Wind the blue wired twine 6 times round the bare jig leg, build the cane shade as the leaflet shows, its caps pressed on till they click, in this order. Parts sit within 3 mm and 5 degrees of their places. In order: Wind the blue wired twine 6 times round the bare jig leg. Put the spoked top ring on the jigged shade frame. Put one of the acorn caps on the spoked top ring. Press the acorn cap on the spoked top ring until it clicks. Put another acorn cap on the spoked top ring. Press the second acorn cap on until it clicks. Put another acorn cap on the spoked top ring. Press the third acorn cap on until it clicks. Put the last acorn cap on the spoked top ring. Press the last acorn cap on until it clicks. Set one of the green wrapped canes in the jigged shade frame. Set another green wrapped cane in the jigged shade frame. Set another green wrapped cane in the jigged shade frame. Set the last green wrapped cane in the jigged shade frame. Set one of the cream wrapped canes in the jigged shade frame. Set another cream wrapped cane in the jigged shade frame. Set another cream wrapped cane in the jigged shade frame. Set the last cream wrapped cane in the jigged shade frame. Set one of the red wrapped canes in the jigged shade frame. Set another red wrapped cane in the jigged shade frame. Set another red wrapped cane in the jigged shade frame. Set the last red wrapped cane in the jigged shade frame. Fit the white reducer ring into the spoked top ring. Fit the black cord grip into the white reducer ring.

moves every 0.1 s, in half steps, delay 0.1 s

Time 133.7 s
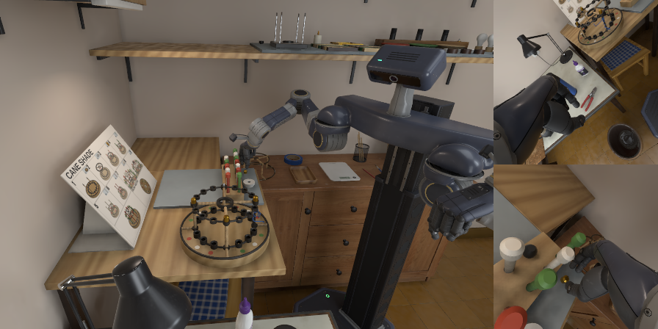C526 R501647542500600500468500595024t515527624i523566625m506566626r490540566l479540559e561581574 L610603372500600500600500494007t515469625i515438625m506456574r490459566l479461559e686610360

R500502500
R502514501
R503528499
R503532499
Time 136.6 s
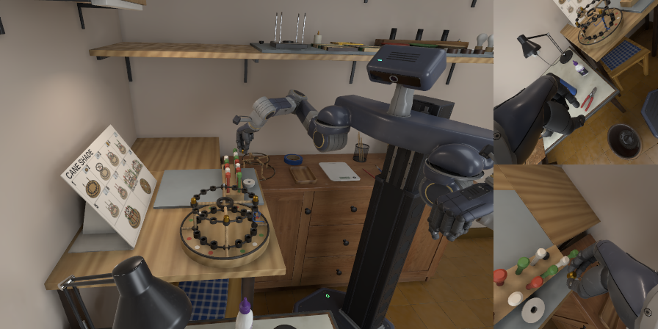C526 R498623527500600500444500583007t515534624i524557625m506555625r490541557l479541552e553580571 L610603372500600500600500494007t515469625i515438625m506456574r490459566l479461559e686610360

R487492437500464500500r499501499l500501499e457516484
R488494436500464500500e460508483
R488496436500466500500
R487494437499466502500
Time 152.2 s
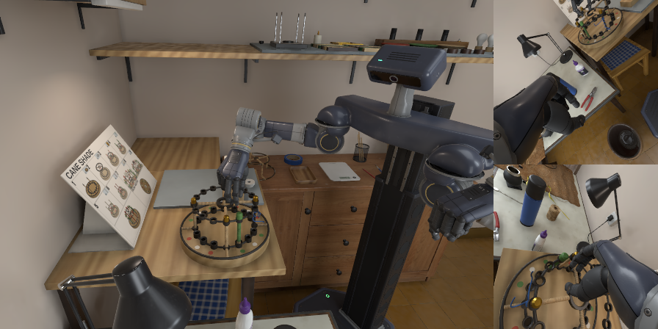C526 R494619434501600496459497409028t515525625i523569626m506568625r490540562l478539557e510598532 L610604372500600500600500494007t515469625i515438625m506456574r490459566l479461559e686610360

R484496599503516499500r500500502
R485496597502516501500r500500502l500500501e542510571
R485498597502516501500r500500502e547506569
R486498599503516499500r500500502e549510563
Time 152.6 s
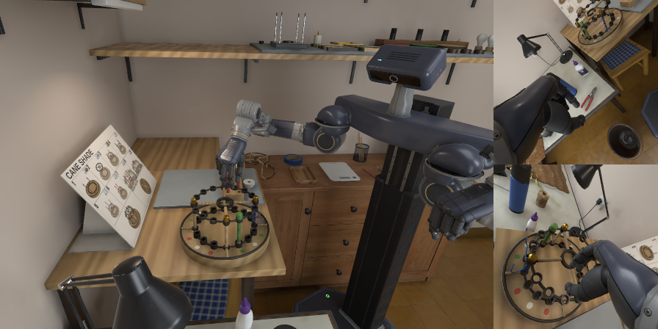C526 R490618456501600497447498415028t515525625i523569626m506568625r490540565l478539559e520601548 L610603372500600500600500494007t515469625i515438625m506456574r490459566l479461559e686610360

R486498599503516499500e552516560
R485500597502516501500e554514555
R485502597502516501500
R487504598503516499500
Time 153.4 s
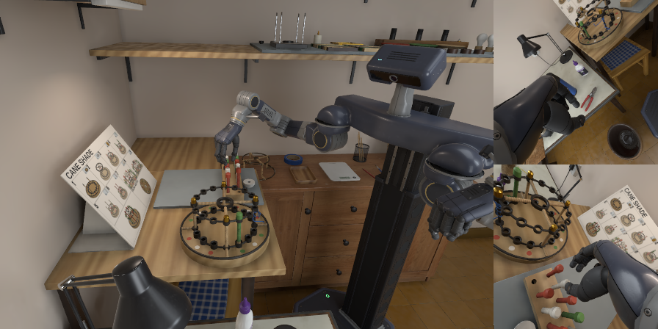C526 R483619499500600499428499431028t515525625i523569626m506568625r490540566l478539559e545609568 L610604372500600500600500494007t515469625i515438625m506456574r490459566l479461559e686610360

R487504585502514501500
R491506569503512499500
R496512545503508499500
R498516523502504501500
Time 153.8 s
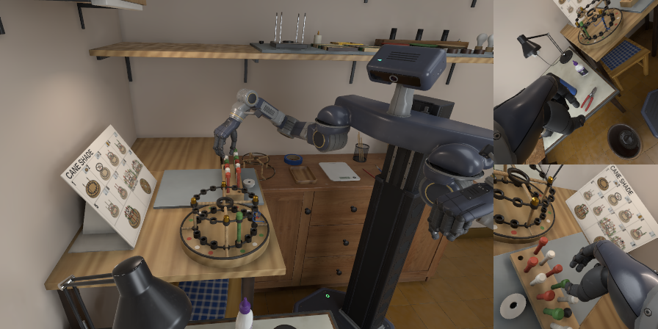C526 R481621515500600500422500437028t515525625i523569626m506568625r490540566l478539559e552611571 L610603372500600500600500494007t515469625i515438625m506456574r490459566l479461559e686610360

R499512508
hold
hold
hold
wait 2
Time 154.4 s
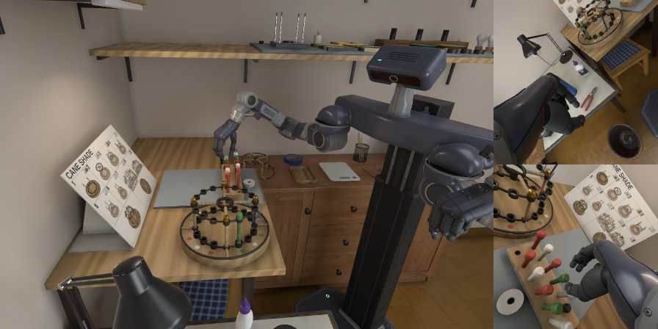C526 R481623516500600500422500438028t515525625i523569626m506568625r490540566l478539559e553612571 L610604372500600500600500494007t515469625i515438625m506456574r490459566l479461559e686610360

R503500497
hold
hold
hold
R504514501
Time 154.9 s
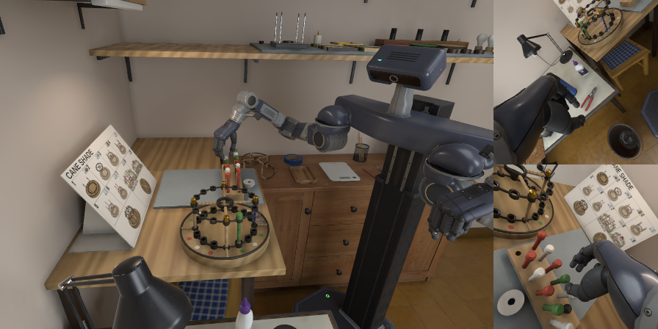C526 R481623515500600500422500438028t515525625i523569626m506568625r490540566l478539559e553612571 L610604372500600500600500494007t515469625i515438625m506456574r490459566l479461559e686610360

R505528504
R503532503
R502526501e511516500
R502516501e508506501
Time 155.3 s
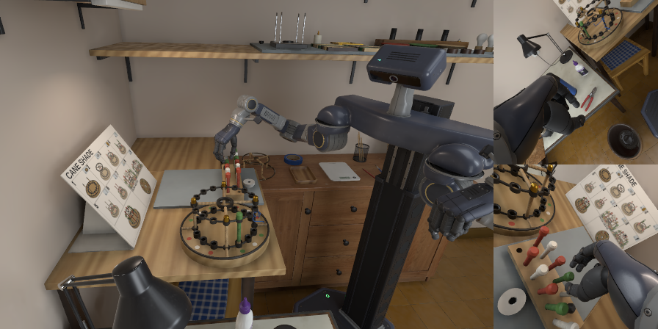C526 R481629515500600500422500438028t515525625i523569626m506568625r490540566l478539559e555617571 L610603372500600500600500494007t515469625i515438625m506456574r490459566l479461559e686610360

hold
hold
hold
Rt500507500i500493500m500495500
R502500501
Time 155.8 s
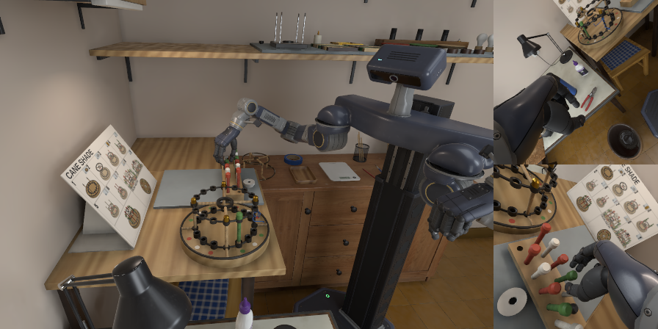C526 R481630515500600500422500438027t515526625i523568626m506568625r490540566l478539559e555617571 L610604372500600500600500494007t515469625i515438625m506456574r490459566l479461559e686610360

R502502501i500493500m500495500
Rt500506500i500493500m500495500
Rt500506500i500493500m500495500
R502500501t500501499i500498499m500495500
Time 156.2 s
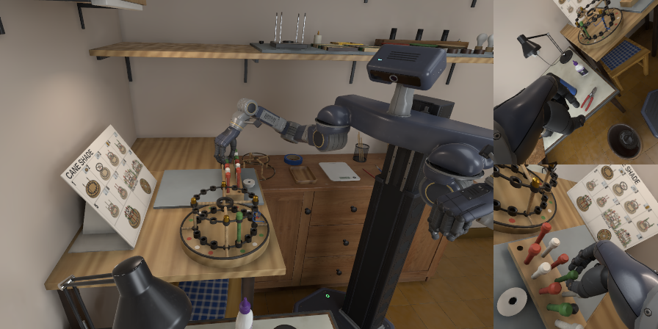C526 R481631515500600500422500438013t515532625i524560627m506561626r490540566l478539559e556617571 L610604372500600500600500494007t515469625i515438625m506456574r490459566l479461559e686610360

Rt500504499i500496499m500499500
Rt501510497i499494498m500498499r500500499
Rt501515496i499492498m500497498r500500497l501500497
R502494501t501513497
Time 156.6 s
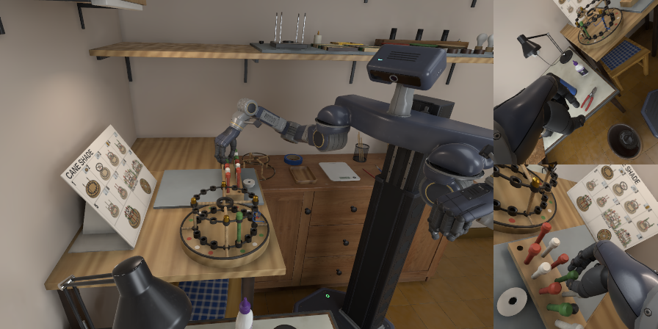C526 R481631515500600500422500438012t514533625i524559626m506560626r490540565l479539559e556617571 L610604372500600500600500494007t515469625i515438625m506456574r490459566l479461559e686610360

R502472501m500496498r500500497
R503448499t502512497m500495498r500500497l501501497
R499450497t503512496
R493464491r500500497
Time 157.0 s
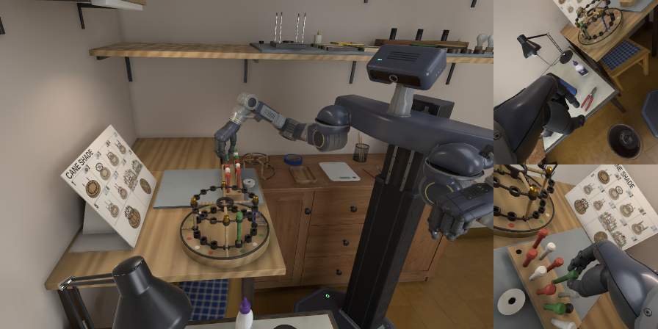C526 R481622515500600500422500438011t514534625i525559626m506561625r490540561l479540555e553612571 L610604372500600500600500494007t515469625i515438625m506456574r490459566l479461559e686610360

R479474477r500500497l500500498e469470492
R467476458e454468485
R473472436500502500500r500501498l500500498e445466477
R489468421e449462477
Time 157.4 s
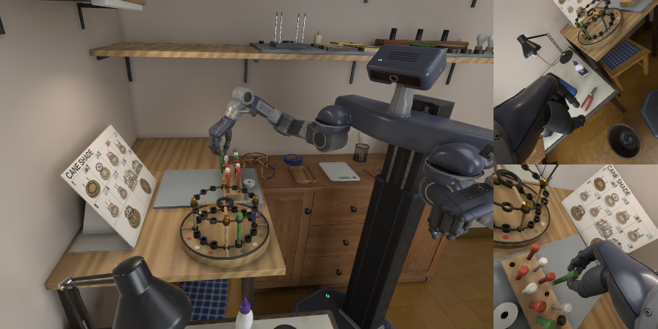C526 R475617506501600500422501438011t515534625i525559626m506560625r490540558l479540553e543605568 L610604372500600500600500494007t515469625i515438625m506456574r490459566l479461559e686610360

R506464410e450458473
R516462406i498492497r499501499l500501499e450458468
R526460407e453456465
R535460413e457456462
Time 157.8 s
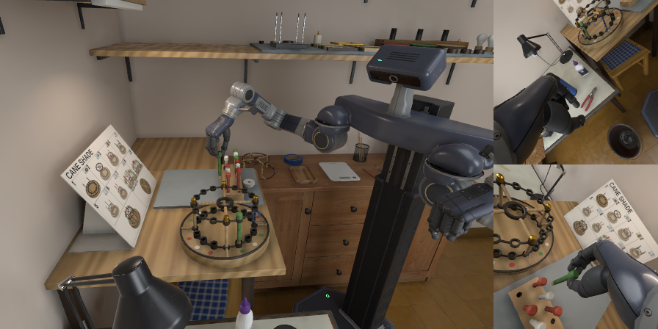C526 R477609486500600501421501438011t515534625i524559626m506560625r490541557l479541552e532595561 L610603372500600500600500494007t515469625i515438625m506456574r490459566l479461559e686610360

R543462414t503512496r500501499l500501499e461456462
R547462415497502501500t503513496m500495497e464454459
R551466417i498491497r500501499e457468445
R551472415t503514496m500494497r500501499e443490425
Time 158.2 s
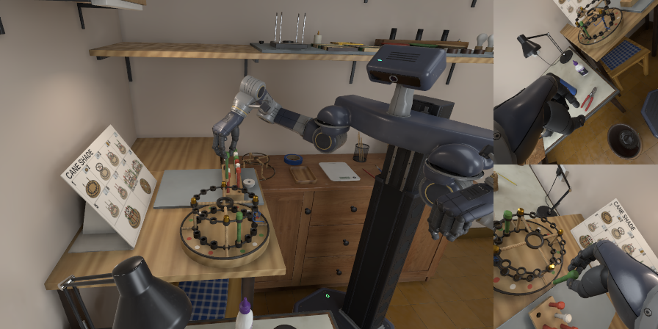C526 R487601466500600500421500439011t515534625i524559626m506560625r490542556l478542551e523586550 L610604372500600500600500494007t515469625i515438625m506456574r490459566l479461559e686610360

R552478413t503515496i498490497e436506408
R552484413e442506399
R552488413e453498397
R554488413t503515495e465488399
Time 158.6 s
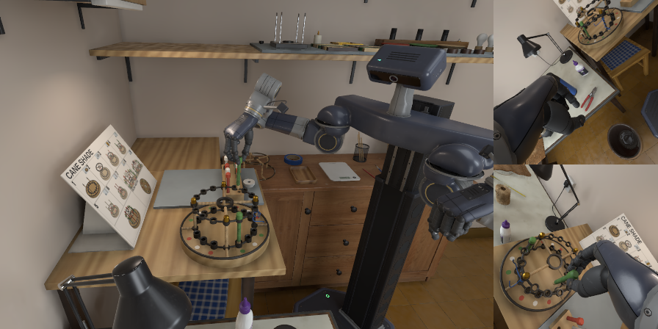C526 R498597446500600500421500439011t515534625i525559626m506560625r490543556l478542551e510586529 L610604372500600500600500494007t515469625i515438625m506456574r490459566l479461559e686610360

R551490421e478478411
R543494431e489472427
R528502453e498472459
R515510478e502484484
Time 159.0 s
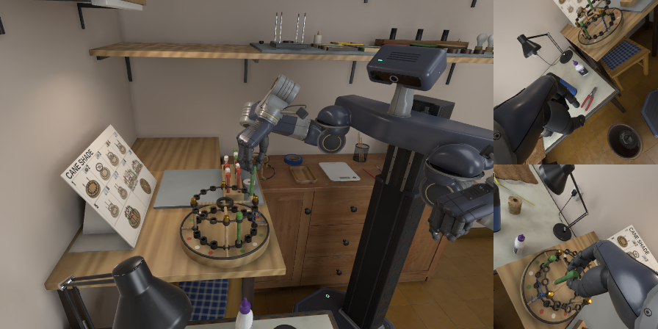C526 R507596431500600500421500439011t515534625i525559626m506560625r490543556l478542551e507581514 L610604372500600500600500494007t515469625i515438625m506456574r490459566l479461559e686610360

R506508496e501496498
hold
hold
R501500503
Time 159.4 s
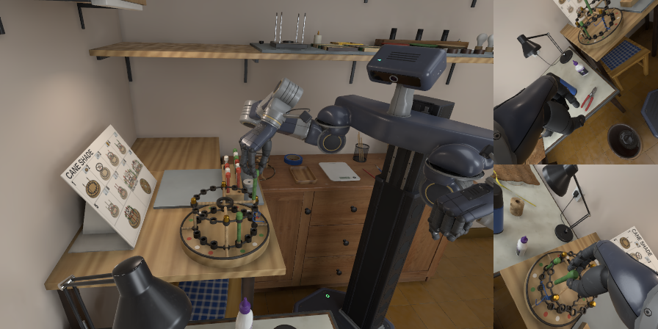C526 R508597430500600500421500439011t515534625i525559626m506560625r490543556l478542551e507580514 L610604372500600500600500494007t515469625i515438625m506456574r490459566l479461559e686610360

hold
hold
hold
R500500504
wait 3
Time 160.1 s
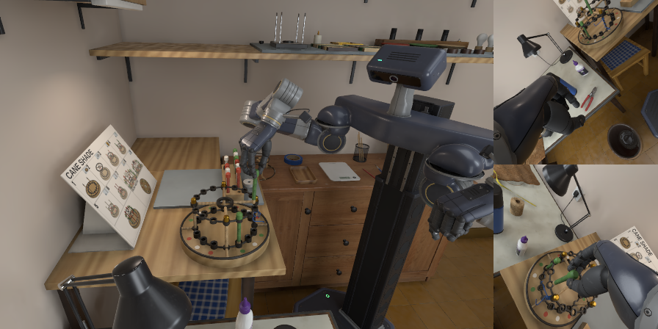C526 R508597430500600500421500439011t515534625i525559626m506560625r490543556l478542551e507580514 L610604372500600500600500494007t515469625i515438625m506456574r490459566l479461559e686610360

R502506505497502497500
R503516508493502495500
R503526508495500496500
R502532505
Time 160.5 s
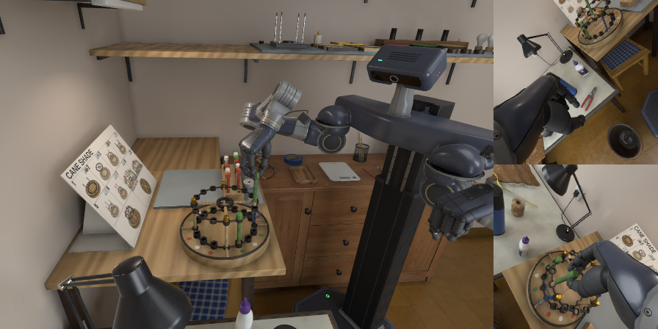C526 R508601431502600497420500439011t515534625i525559626m506560625r490543556l478542551e507584516 L610604372500600500600500494007t515469625i515438625m506456574r490459566l479461559e686610360

R501548503
R502564501t504515495e498534516
R501570503
R501566503
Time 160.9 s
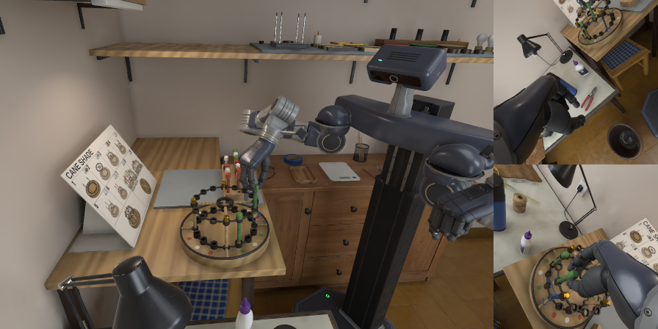C526 R508614431503600497421500439011t516534625i525559626m506560625r490543556l478542551e506592519 L610604372500600500600500494007t515469625i515438625m506456574r490459566l479461559e686610360

R501550503
R501534503
R503528503
R504524501
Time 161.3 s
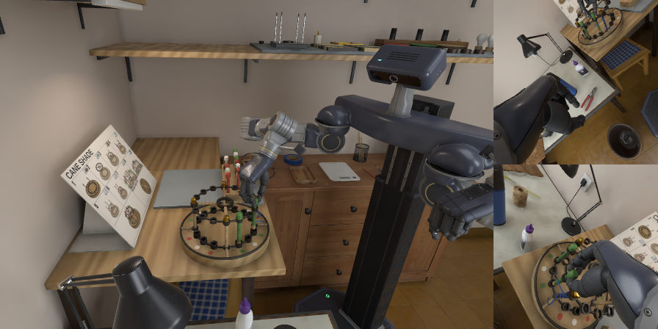C526 R508623431503600497420500439011t516534625i525559626m506560625r490543556l478542551e507598520 L610604372500600500600500494007t515469625i515438625m506456574r490459566l479461559e686610360

R501514503
hold
R501500503i497489496m499495499
hold
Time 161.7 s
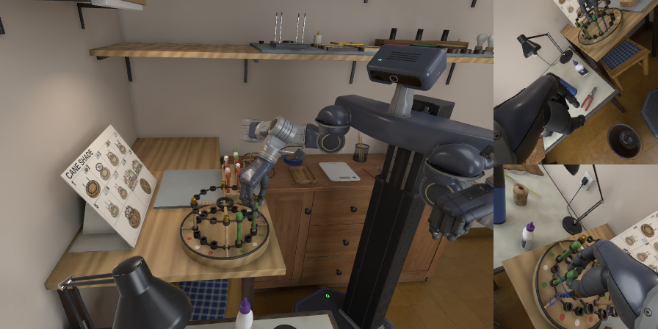C526 R508625431503600497420500439011t516534625i525559626m506560625r490543556l478542551e507599520 L610604372500600500600500494007t515469625i515438625m506456574r490459566l479461559e686610360

Rt502511497i498492497m500497499
Rt501504499i500497499m501499499
R501500503t500499500i501501500m501501500
R501498503t500498500i500502500m500503500
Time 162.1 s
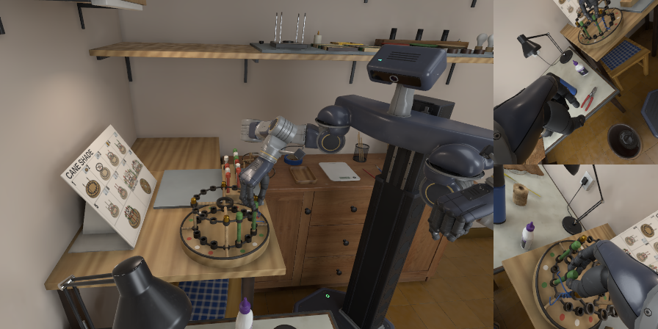C526 R508625431503600497420500439012t516532625i525560626m507560624r490543556l478542551e507599520 L610604372500600500600500494007t515469625i515438625m506456574r490459566l479461559e686610360

R501494503t500497500i500504500m500504500
R501480503t500496500i500504500m500505500
R500468504t500493499i499509499m500508500r500500503l500499504e500478500 Le500498500
R499472519t499495499i499506499m500505500r500499503l500499503
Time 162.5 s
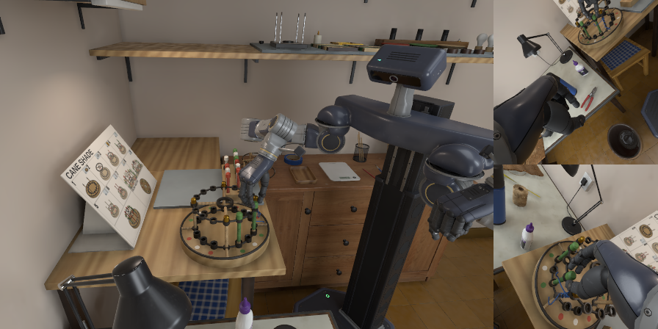C526 R508621431503600497420500439022t516528625i525565626m507565625r490542556l478541551e507596520 L610604372500600500600500494007t515469625i515438625m506456574r490459566l479461559e686610360

R493482540500502500500r500498507l501498506
R488492566500504500500m500500501r500499504l500499503
R486498589500504500500r500500504e530522584
R483502601500504500500r500500503l500500502e543526591
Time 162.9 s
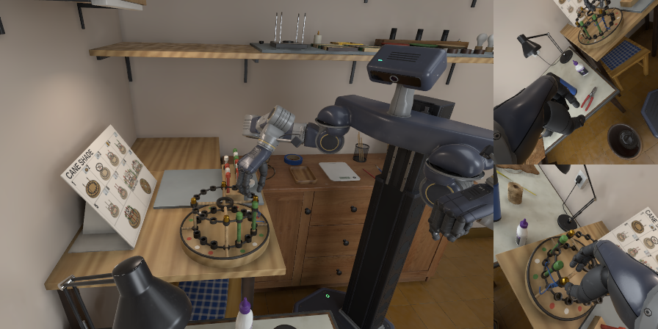C526 R506619444502600497419500441029t515525624i524569625m507568625r490541562l478540556e511598533 L610604372500600501600500494007t515469625i515438625m506456574r490459566l479461559e687610360

R483502603502506501500i500499500r500500502e550526589
R483500601502506501500r500500502
R484500599502504501500r500500502l501500502
R483500601502504501500t500501500
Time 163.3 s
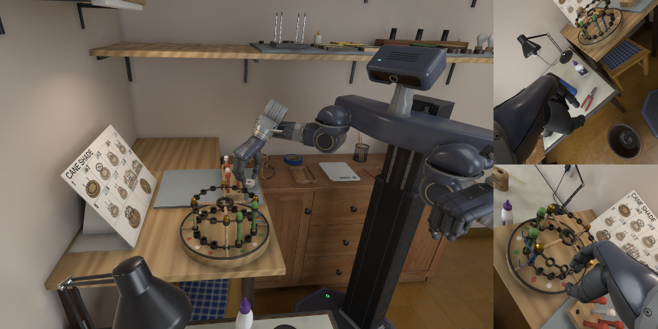C526 R502619466502600497417500444028t515525624i524568625m507568626r490541565l478539558e523606552 L610604372500600500600500494007t515469625i515438625m506456574r490459566l479461559e686610360

R483500603502506501500r500499501e572534564
R483500601502506501500e574532558
R483500601502504501500e571532544
R483500601502504501500e568530534
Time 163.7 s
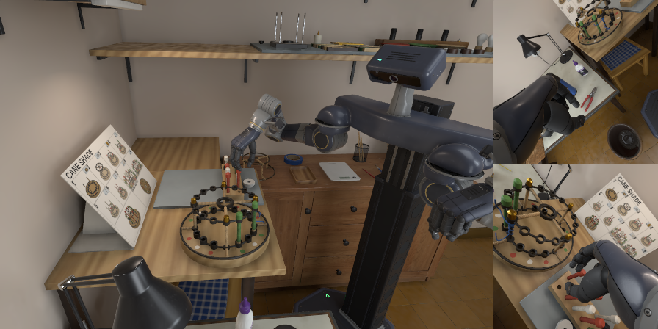C526 R498620489501600498415500448027t515526624i524568625m507568626r490540566l479539559e540614564 L610604372500600500600500494007t515469625i515438625m506456574r490459566l479461559e686610360

R483500601502506501500e566526529
R483502601502506501500e562524523
R483502601500506500500e556520517
R483500601502506501500e547514511
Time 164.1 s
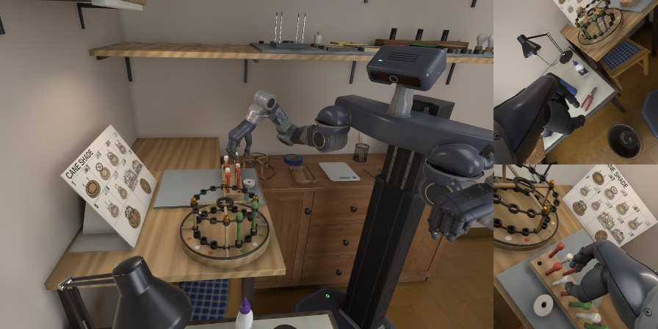C526 R494620511500600498413500451027t515526624i524568625m507568626r490540566l479539559e554620569 L610604372500600500600500494007t515469625i515438625m506456574r490459566l479461559e686610360

R483500601502506501500e541510509
R484500599502504501500e537506510
R485500597502504501500e528504506
R486500589502504501500e510514497
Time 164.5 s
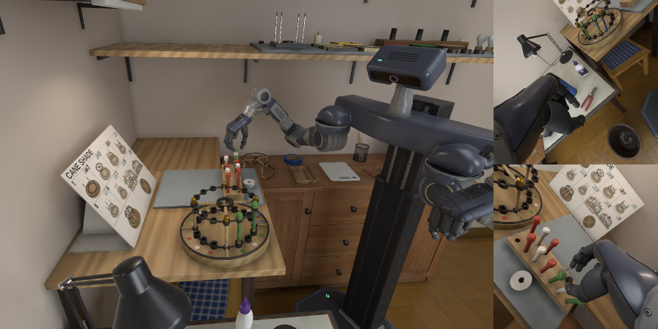C526 R490620533500600499411500454027t515526624i524568625m507568626r490540566l479539559e562622571 L610603372500600500600500494007t515469625i515438625m506456574r490459566l479461559e686610360

R489502575502504501500e500516494
R493510547
R498518523502502501500
R499512508
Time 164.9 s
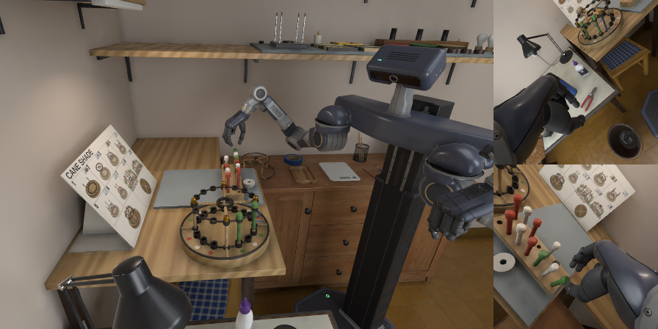C526 R488623545500600500410500456027t515526624i524568625m507568626r490540566l479539559e563625570 L610603372500600500600500494007t515469625i515438625m506456574r490459566l479461559e686610360

hold
hold
R503500499
R502502501
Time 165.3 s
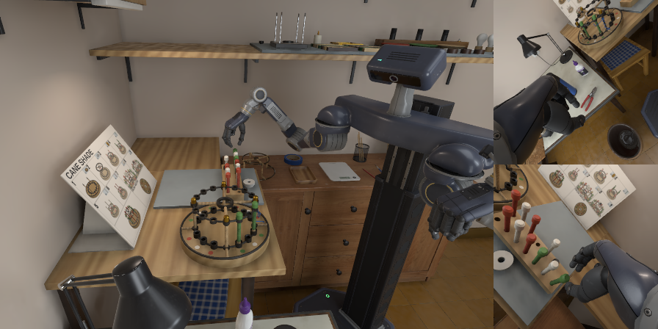C526 R488623545500600500410500456027t515526624i524568625m507568626r490540566l479539559e563626570 L610604372500600500600500494007t515469625i515438625m506456574r490459566l479461559e686610360

R503514499
R504528500e501530485
R504530500e495540479
R503526499e498532482
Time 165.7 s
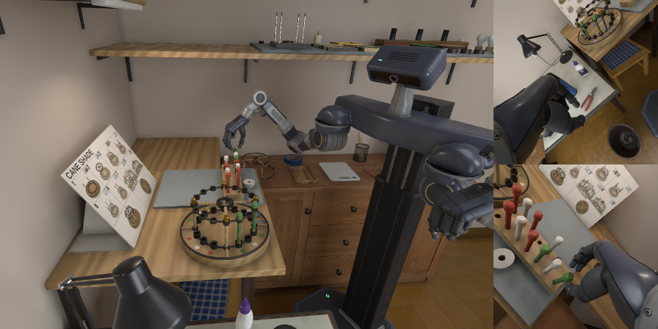C526 R489628545500600500410500457027t515526624i524568625m507568626r490540566l479539559e564631567 L610604372500600500600500494007t515469625i515438625m506456574r490459566l479461559e686610360

R503516499
hold
R502500501
hold
hold
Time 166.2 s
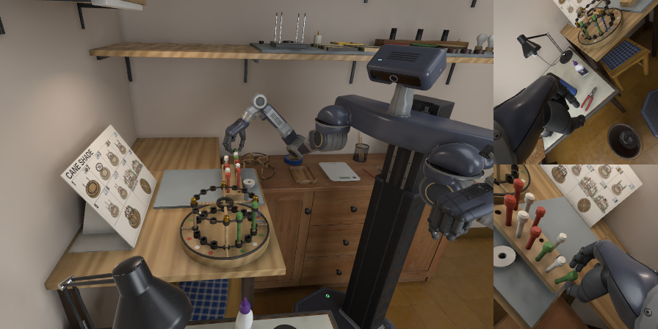C526 R489630545500600500410500456027t515526624i524568625m507568626r490540566l479539559e564634566 L610604372500600500600500494007t515469625i515438625m506456574r490459566l479461559e686610360

hold
hold
R503498499
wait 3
R500500500t500504500i500495500m500494500
R500502500
Ri500495500
R502502501t500503500i500495500m500494499
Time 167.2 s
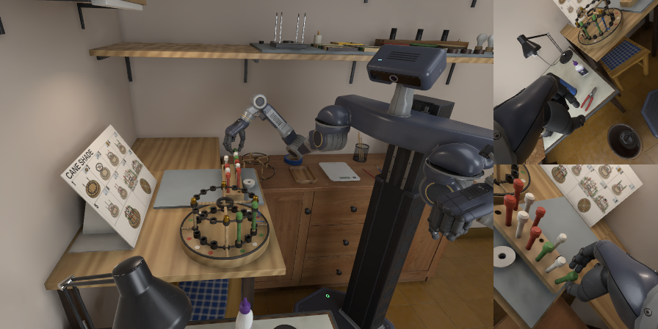C526 R489630545500600500410500456020t516529624i524564625m507563626r490540566l479539559e564634566 L610604372500600500600500494007t515469625i515438625m506456574r490459566l479461559e686610360

Rt499503500i500495500m500494499
Ri500495500m500495500
Rt499498500i500495500m500501500
Ri500495500m500501500
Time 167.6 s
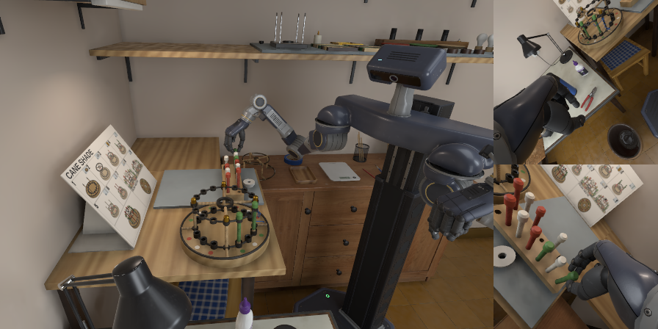C526 R489631545500600500410500456014t515530624i524559626m507559626r490540566l479539559e564634566 L610603372500600500600500494007t515469625i515438625m506456574r490459566l479461559e686610360

Rt500499500i500494500
R502496501t501506499i499498499m500496499
R503472499t501510498i499498498m499495498r500500497l500500498
R503448499t501508499i499500499m499496499
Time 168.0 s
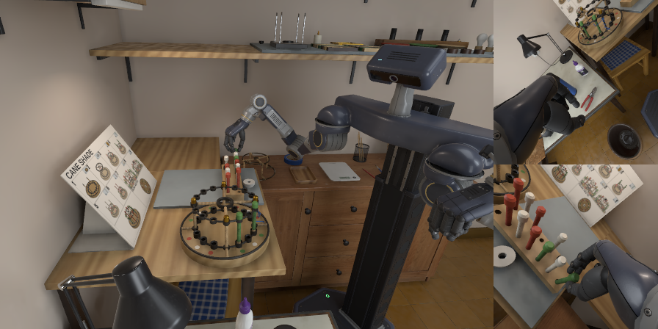C526 R489630545500600500410500456013t515529624i524554625m507559625r490540566l479539559e563632567 L610604372500600500600500494007t515469625i515438625m506456574r490459566l479461559e686610360

R499448497i499498499m500496499r500500497l500500497
R493458491t500507498m500495498r500500497
R474462473t500508498i499496499m500494498r500500497l501501498
R456462458r500500497l501501498e451458501
